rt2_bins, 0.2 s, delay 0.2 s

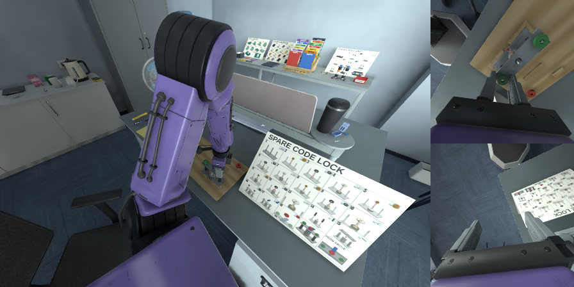R 461 -164 461, 0 0 -100, 0 100 0, 94. L 344 398 88, 0 0 -100, 75 67 0, 28. Base. Head 56 42. Camera 97 70 627, 42 62 -67, 83 -56 0

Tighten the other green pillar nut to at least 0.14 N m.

0 128 128 128 128 128 128 0 128 128 127 128 128 208 178 128 128 128 128 128
